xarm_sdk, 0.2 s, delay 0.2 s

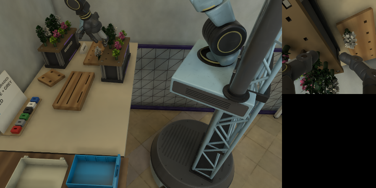R 676 60 993, 0 -36 -93, 100 -7 2, 43, tips 0 -34 176, 30 125 157, 0 32 178, -30 125 157. Base. Camera 1 778 1521, 35 -62 -70, -87 -49 0
arm.set_servo_cartesian([676.3, 60.3, 992.9, 178.6, 21.0, 85.5])
arm.set_gripper_position(238)
arm.move_thumb(0.0, -34.0, 175.8)
arm.move_index(30.3, 125.0, 156.7)
arm.move_middle(0.0, 31.9, 178.2)
arm.move_ring(-30.3, 124.8, 156.5)
base.move(0.0, 0.0, 0.0)

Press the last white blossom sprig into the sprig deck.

arm.set_servo_cartesian([743.3, 26.7, 956.8, 177.6, 20.0, 86.7])
arm.set_gripper_position(236)
arm.move_thumb(0.0, -33.7, 175.7)
arm.move_index(30.3, 124.7, 156.9)
arm.move_middle(0.0, 32.4, 178.3)
arm.move_ring(-30.3, 125.0, 156.4)
